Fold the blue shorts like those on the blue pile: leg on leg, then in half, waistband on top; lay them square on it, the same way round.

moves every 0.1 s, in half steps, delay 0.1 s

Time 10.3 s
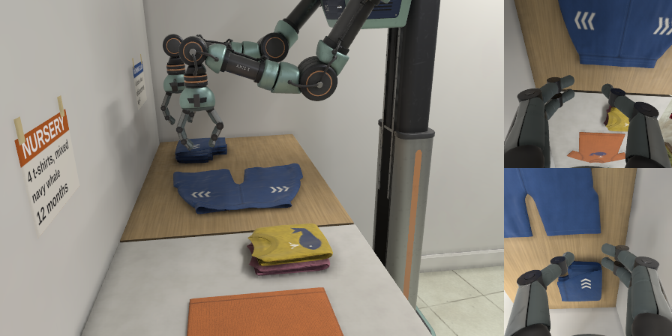C519 R437580599500600500400500491040t500471645i512528646m488528646e515528615 L462580523500600500600500509040t500529646i512472647m488472647e539541528

R503540499e496536500 L502540501e496538498
R503538499e496538500 L502540501e496540498
R502536501e496538500 L503538499e496540498
R502538501e496538500 L502538501e496540498
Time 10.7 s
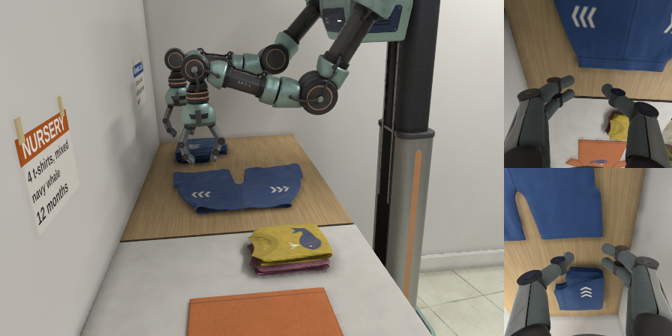C519 R437590599500600500400500491040t500471645i512528646m488528646e515537615 L462590523500600500600500509040t500529646i512472647m488472647e539550528

R502538501e496538500 L502538501e496540498
R502536501e496538500 L502538501e496540498
R502538501e496540500 L503540499e496540498
R502538501e496538500 L503538499e496540498
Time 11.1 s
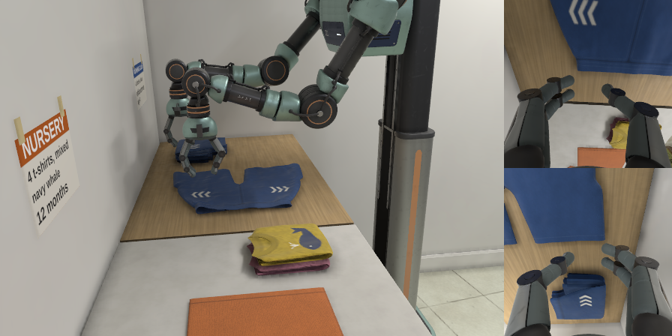C519 R437598599500600500400500491040t500471645i512528646m488528646e515546615 L462597523500600500600500509040t500529646i512472647m488472647e539559528

R504540502e497540501 L502540501e496540498
R504540502e497540501 L502538501e496540500
R502532501e496538500 L502530501e496538500
R503520499e494530499 L502520501e494532499
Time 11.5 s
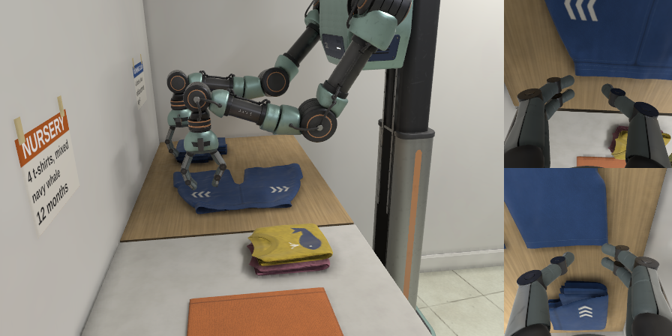C519 R437608599500600500400500491040t500471645i512528646m488528646e515555615 L462608523500600500600500509040t500529646i512472647m488472647e539568528

hold
hold
R502498501
hold
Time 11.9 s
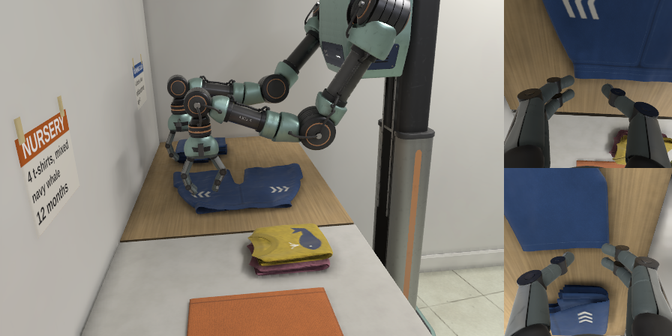C519 R437611599500600500400500491040t500471645i512528646m488528646e515560615 L462610523500600500600500509040t500529646i512472647m488472647e539572528

hold
R502500501 L502502501
R501504498 L504504502
R501508498 L505508503
